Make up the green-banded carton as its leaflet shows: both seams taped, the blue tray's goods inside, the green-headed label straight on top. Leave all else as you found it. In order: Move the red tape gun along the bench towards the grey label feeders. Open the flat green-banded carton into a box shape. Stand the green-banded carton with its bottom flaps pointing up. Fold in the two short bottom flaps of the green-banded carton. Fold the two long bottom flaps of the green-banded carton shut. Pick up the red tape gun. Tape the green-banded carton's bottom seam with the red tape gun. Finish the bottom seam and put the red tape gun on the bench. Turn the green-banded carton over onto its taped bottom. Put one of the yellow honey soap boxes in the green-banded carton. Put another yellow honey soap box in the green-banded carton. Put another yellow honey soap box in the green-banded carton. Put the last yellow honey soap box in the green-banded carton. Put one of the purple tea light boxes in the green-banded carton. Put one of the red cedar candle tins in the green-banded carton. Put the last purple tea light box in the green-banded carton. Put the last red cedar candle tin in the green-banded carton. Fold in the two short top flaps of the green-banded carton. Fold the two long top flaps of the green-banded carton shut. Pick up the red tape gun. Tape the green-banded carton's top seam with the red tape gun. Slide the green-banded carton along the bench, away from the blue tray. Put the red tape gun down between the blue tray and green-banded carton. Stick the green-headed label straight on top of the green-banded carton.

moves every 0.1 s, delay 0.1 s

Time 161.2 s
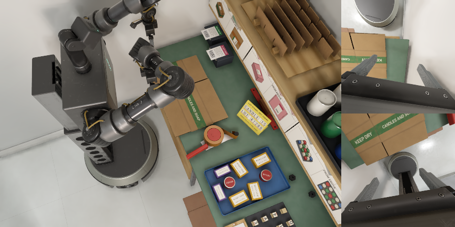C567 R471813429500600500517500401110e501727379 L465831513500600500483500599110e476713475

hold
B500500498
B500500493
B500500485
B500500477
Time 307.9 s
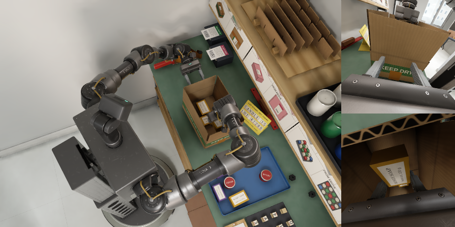C567 R550857395492598519407500463055e564767326 L530850446536524410407500463070e457813470

R501559499500500500500
R501544498
R501530499500500500516
R500515498
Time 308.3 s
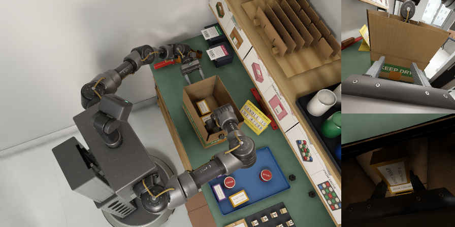C567 R550878395492598519407500463054e564780328 L530850446536524410407500463070e457813469

R500506499
hold
hold
R500500500
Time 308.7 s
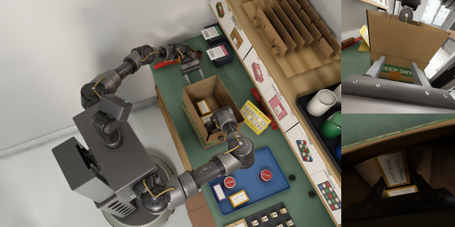C567 R550880395492598519407500463070e564781328 L530850446536524410407500463070e457813470

hold
hold
R500473500
R500446500
R500425501
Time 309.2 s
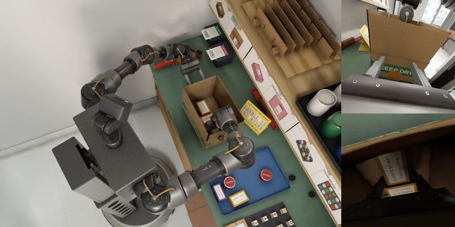C567 R550872395492598519407500463070e564775327 L530850446536524410407500463070e457813470

R499426499
R500427498500500500500e496448487
R502429496501500500500e495450484
R506431489504500502500
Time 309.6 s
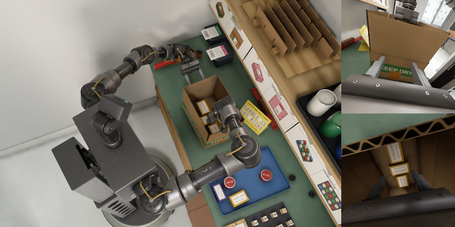C567 R550841394493598521407501463070e563756322 L530850446536524410407500463070e457813469

R512438479506500503500
R520448465509500505500
R525461455511500505500
R530478447511500505500
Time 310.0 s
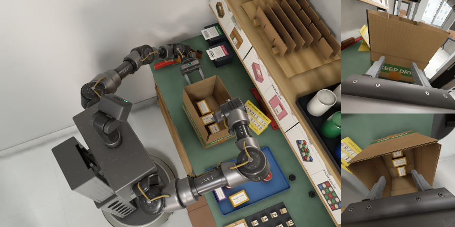C567 R557823381488594533407501463070e567747300 L530850446536524410407500463070e457813469

R533492442509500505532
R532505439507499504500e506515424
R529513439e502518430
R523521438e497517439
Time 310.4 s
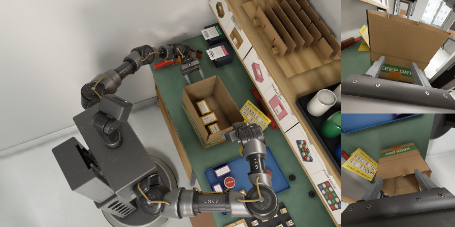C567 R568825358484590540407501462103e569752271 L530850446536524410407500463070e457813469

R518527439498499499500
R513535438495499498500
R511539438493499497500
R509543438492499497500
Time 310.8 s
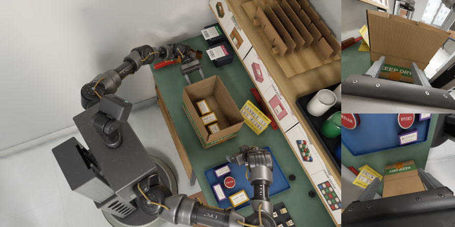C567 R572836337486592536408501461102e566760253 L530850446536524410407500463070e457813470

R508543438492499496500
R508542439492499496500
R508542438492499496500e488517468
R508542439492499497500
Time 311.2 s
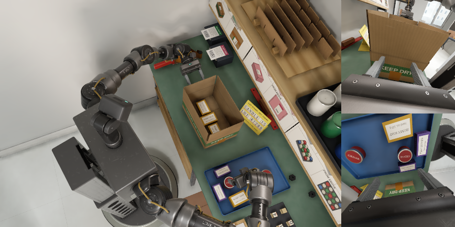C567 R574852314489596527408501460102e562768240 L530850446536524410407500463070e457813470

R508540442492499497500
R505527461494499498500
R502512482
hold
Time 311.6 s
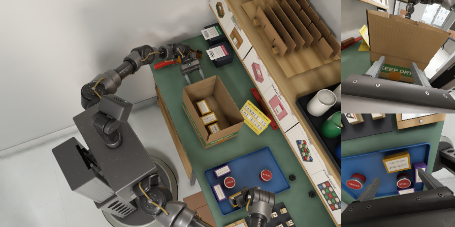C567 R576863298491598519409500459102e558772233 L530850446536524410407500463070e457813470

hold
R500499501
hold
hold
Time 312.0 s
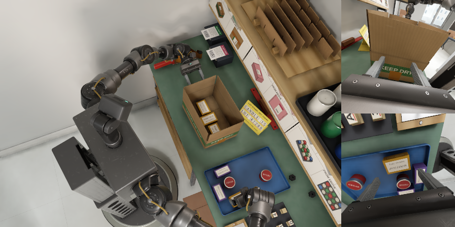C567 R576863298491598519409500459102e558772233 L530850446536524410407500463070e457813470

R500514501
R500528501
R500538501
R501536500
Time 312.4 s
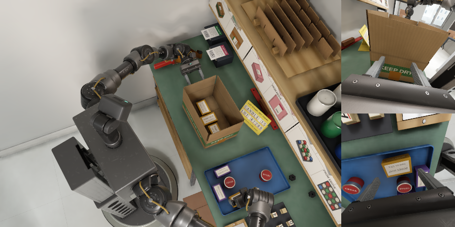C567 R576873298491598519409500459102e560776235 L530850446536524410407500463070e457813470

R500530500
R500523500e502518502
R499514501
R500506500
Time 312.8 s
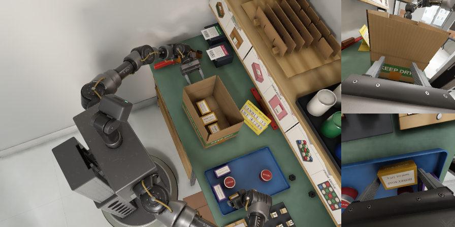C567 R576881298491598519409500459102e561782236 L530850446536524410407500463070e458813470

hold
R500500500500500500460
R500500500500500500460
R500500500500500500460
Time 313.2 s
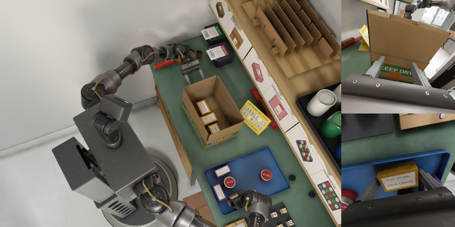C567 R576881298491598519409500459085e561782236 L530850446536524410407500463070e458813470

R500500500500500500460
R500500500500500500490
R500500500500500500490
R500500500500500500490
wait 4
R499480503501500500500
R497459508
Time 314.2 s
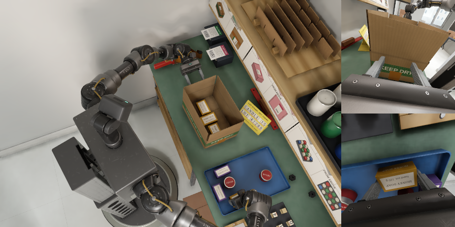C567 R576878299491598520409500459084e561781236 L530850446536524410407500463070e457813470

R494444521503500501500
R489446533504500502500
R486449547506501503500e508478518
R483450557507501504500
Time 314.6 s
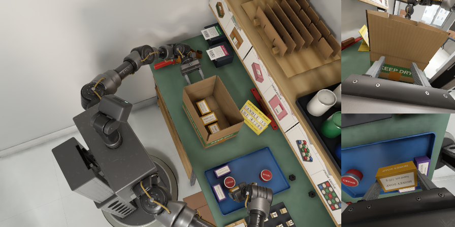C567 R573860309490597524409501459084e561774237 L530850446536524410407500463070e457813470

R481451563508501504500
R480452564508501504500
R481452564508501504500
R481453564508501504500e509477538
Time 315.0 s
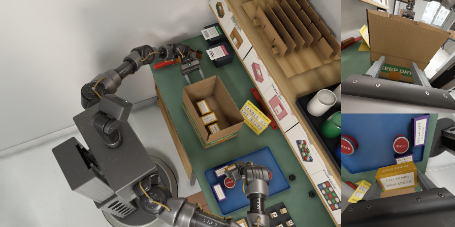C567 R567842333486593534408500461084e567766250 L530850446536524410407500463070e457813470

R480456564507500503500e508476542
R479459565506500502500e507478547
R479466565503501501500e505478556
R478473567500501500500e502478566
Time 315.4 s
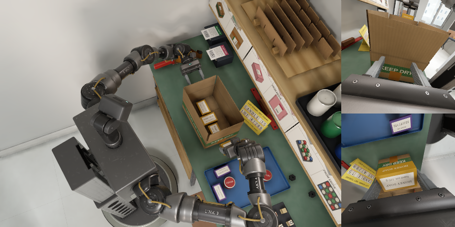C567 R560826358483590540408500462084e570757268 L530850446536524410407500463070e457813469

R478481567497501499500e497478575
R477487567495500497500e491479580
R477494565494501497500e484482582
R477501563493501496500
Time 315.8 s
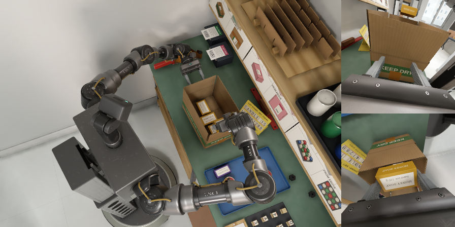C567 R551821386486593534407500463084e568749297 L530850446536524410407500463070e457813469

R480518556491501496500
R483536548490500495500
R488553536491500495500
R492563525493500496500
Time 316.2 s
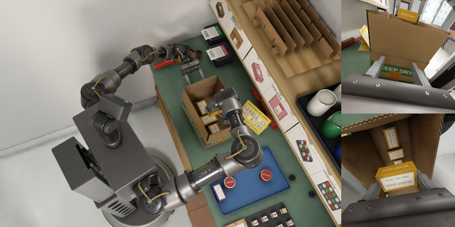C567 R546832403490597523407499463084e560752326 L530850446536524410407500463070e457813469

R497569512496500497500
R500572503
R502569499
R502563498
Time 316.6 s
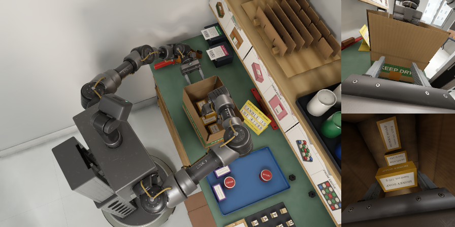C567 R545861406492598519407500463084e558768336 L530850446536524410407500463070e457813469

R501548498
R501533498500500500516
R501517498
hold
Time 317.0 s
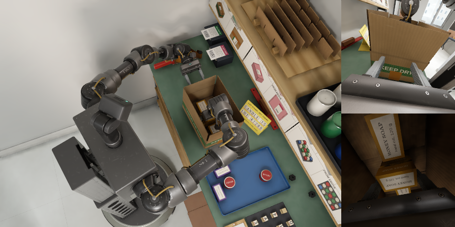C567 R545873406492598519407500463095e558778337 L530850446536524410407500463070e457813469

hold
hold
hold
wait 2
R500472500
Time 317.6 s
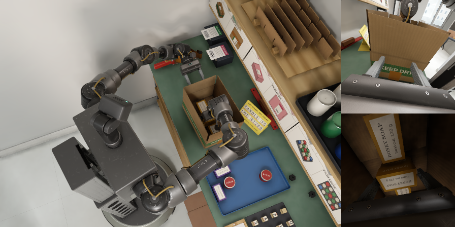C567 R545873406492598519407500463100e559778337 L530850446536524410407500463070e457813469

R500444500
R500422500e499444490
R499422497500500500500
R502426491502500501500
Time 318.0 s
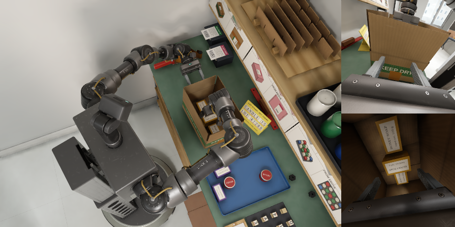C567 R545845406493598520407501463100e558762334 L530850446536524410407500463070e457813469

R506431482504500502500
R513441467508500504500
R517451454510500505500
R521467442511500505500
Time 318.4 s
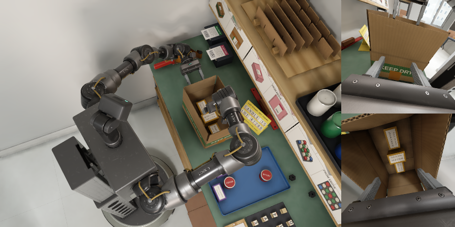C567 R548826395489595528407501463100e564749315 L530850446536524410407500463070e457813470

R523482435510500505500
R523496431508500504500
R522504429506500504460e511517412
R518512429503500502460e504518419
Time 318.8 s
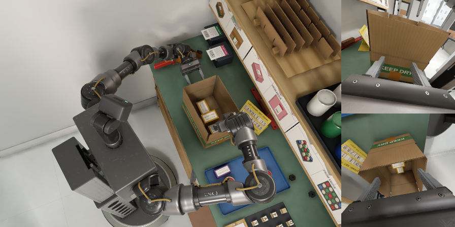C567 R556822370485591539407501463100e570753281 L530850446536524410407500463070e457813469

R514519429501500501460e497517427
R507528430498500500500
R502533432495500499500
R497539432492500498500
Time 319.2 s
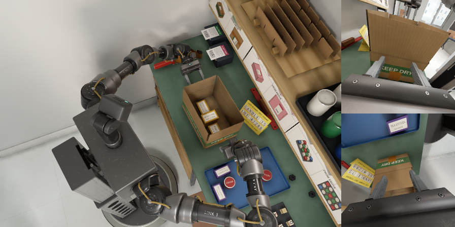C567 R559831344485591538407500463060e567760256 L530850446536524410407500463070e457813469

R495542433491501496500
R494543433491501496500
R494543433491501496500
R494542433490500496500e483520461
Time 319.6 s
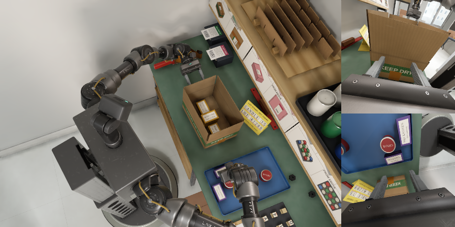C567 R556847319490595528407501464060e562769239 L530850446536524410407500463070e457813470

R494540437491500497500e481519464
R495527457494500498500
R498512481497500499500
hold
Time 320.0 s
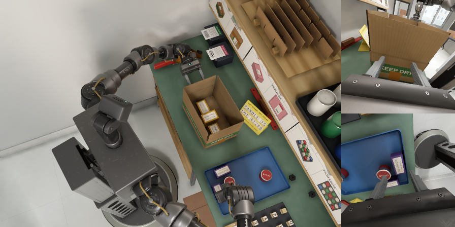C567 R554858301492598520407500464060e556775229 L530850446536524410407500463070e457813470

hold
hold
hold
hold
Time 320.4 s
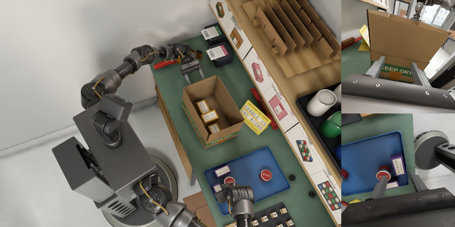C567 R554858302493598520407500464060e556774230 L530850446536524410407500463070e457813470

R500514500
R499529501
R499539500
R500536500
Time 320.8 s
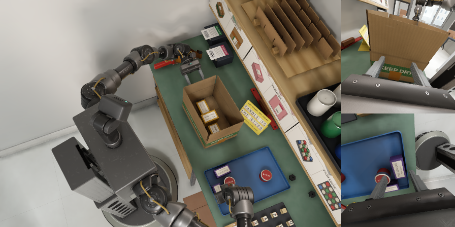C567 R553867302492598519407500464060e558778231 L530850446536524410407500463070e457813469

R500530500
R500524500
R500515500
R500506500500501500500
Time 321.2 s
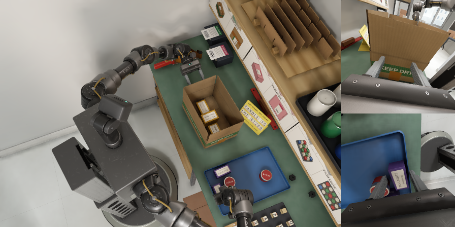C567 R553876302492598520407500464060e559783233 L530850446536524410407500463070e457813469

hold
R500499500500500500460
R500500500500500500460
R500500500500500500460
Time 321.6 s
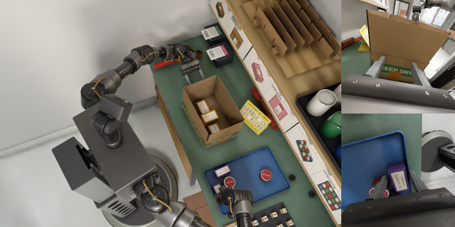C567 R553876302492598519407500464057e559783233 L530850446536524410407500463070e457813469

R500500500500500500460
R500500500500500500460
R500500500500500500490
R500500500500500500490
R500500500500500500490
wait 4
R500479503e499488498
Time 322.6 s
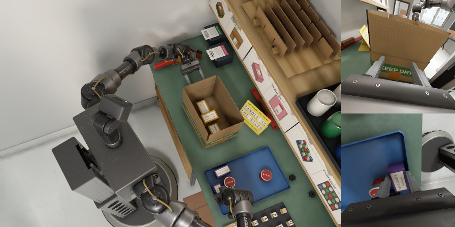C567 R554877302492598519407500464041e559783233 L530850446536524410407500463070e457813469

R500459508501500500500e499478497
R500445519503500501500
R499446529504500502500
R500447543506499503500
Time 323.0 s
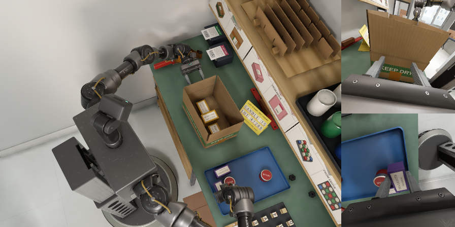C567 R554860308492597523407500465041e559775234 L530850446536524410407500463070e457813469

R500447553508499504500
R500447559509499504500e512473532
R499447560509500504500e510471535
R499448560509500504500
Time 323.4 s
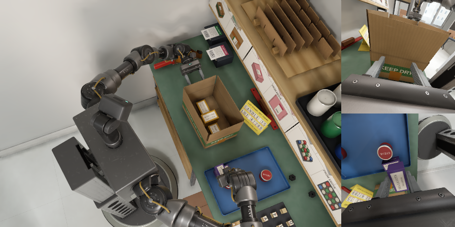C567 R555842326488594531407500464041e564764245 L530850446536524410407500463070e457813469

R499450560509500504500
R497456561507499503500
R494463563505499502500
R489474565501500500500e506476563
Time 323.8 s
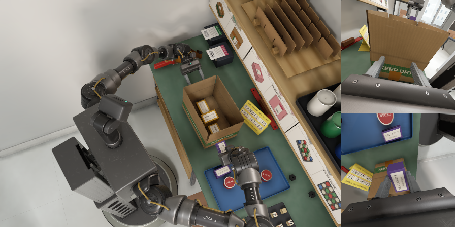C567 R555824348484590540407500463041e568756261 L530850446536524410407500463070e457813469

R486482567499500499500e502477570
R483487568497500498500e497478577
R482490567496500498500e491482578
R482492567496500497500e485484578
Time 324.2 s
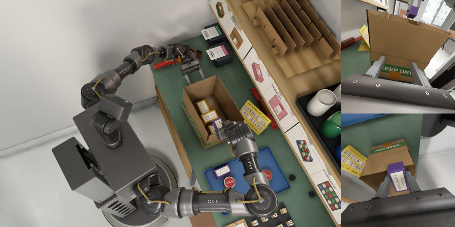C567 R550817374484591538407499463041e568747289 L530850446536524410407500462070e457813469

R482494567496500497500e479487577
R483501564495500497500e474491576
R484511561494500497500
R486526555492500496500
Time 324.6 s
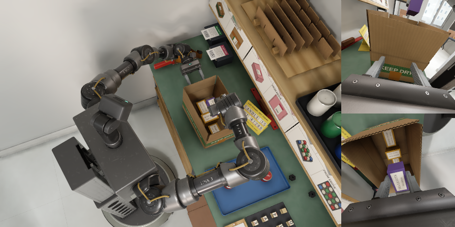C567 R544817402487594530407499463041e560744319 L530850446536524410407500462070e457813469

R487539550492500495500
R491552539492501495500
R494559527494501496500
R498566514
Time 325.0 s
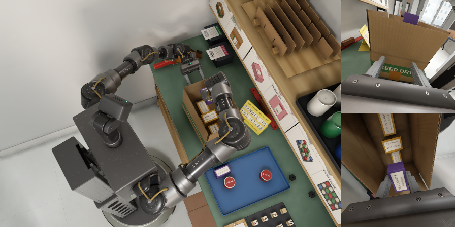C567 R540831417491597521407499463041e549753343 L530850446536524410407500462070e457813469

R501568504
R502568499
R502562497
R501547498
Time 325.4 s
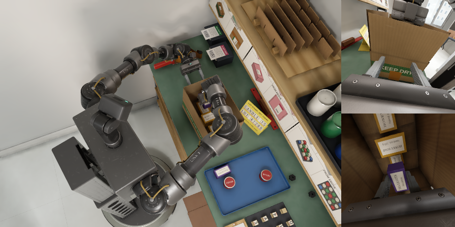C567 R540856419492598519407500463041e549769348 L530850446536524410407500462070e457813469

R501530499500500500517
R501515499
R500506499
hold
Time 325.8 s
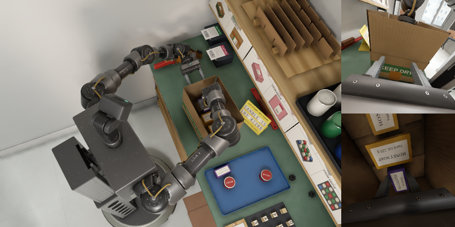C567 R540867419492598519407499463050e549775349 L530850446536524410407500463070e457813469

hold
hold
hold
hold
R500473499
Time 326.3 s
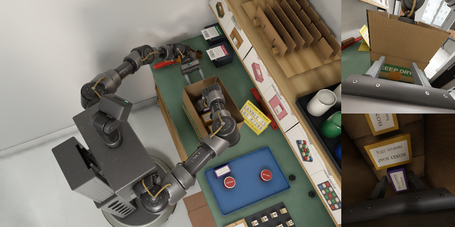C567 R540867419492598519407499463058e549775349 L530850446536524410407500463070e457813469

R500446500
R501425500
R500426498
R502431491501500500500
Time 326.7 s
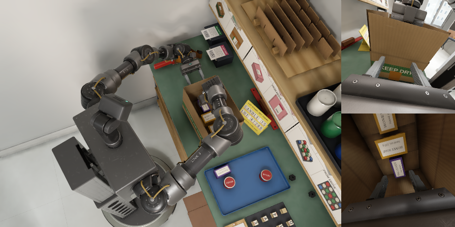C567 R540845419492598519407500463058e549760346 L530850446536524410407500463070e457813469

R504437482503499501500
R509447467506499503500
R513454454508500504500e533474435
R516465443509500505500e536483424
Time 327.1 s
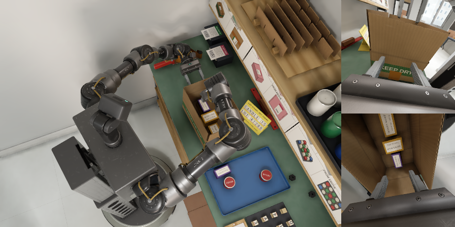C567 R542824409490596526407501463058e556747329 L530850446536523410407500463070e457813469

R517474438508500504500
R517487434507500504500
R517495432506500503500
R518501431505500503500
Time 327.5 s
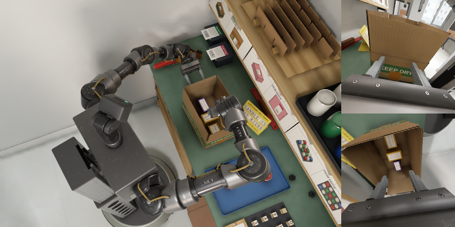C567 R548817385487592536407501463058e566746298 L530850446536524410407500463070e457813470

R519504430505500503500
R518509432
R518515434502500502518e500519428
R516525441499499501500
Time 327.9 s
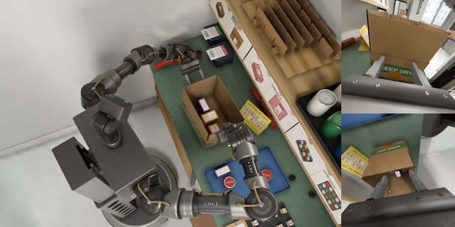C567 R554819359485590541407501463061e569752269 L530850446536524410407500463070e457813470

R516535445497499499500
R515547451493500498500
R515555454491500497500
R514560458490500496500
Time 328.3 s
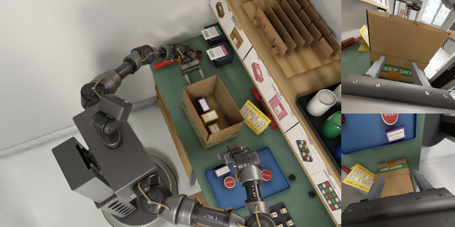C567 R559838338486593533407500463076e567762254 L530850446536524410407500463070e457813469

R513561459490500495500e501523490
R513562458489500495500e501523493
R512557460490500495500e501521493
R508538473493500497500
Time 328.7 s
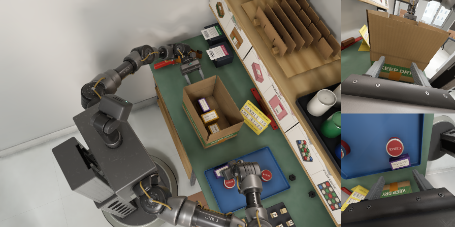C567 R564860322491597521407500463076e568771251 L530850446536524410407500463070e457813469

R504518488
hold
hold
hold
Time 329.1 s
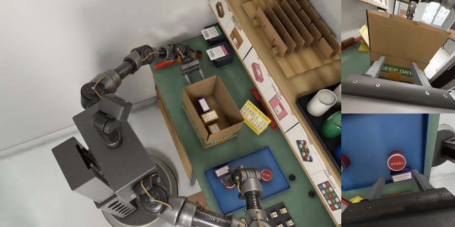C567 R564863321492598519407500463076e568773251 L530850446536524410407500463070e457813469

hold
hold
R500514500
R500529500
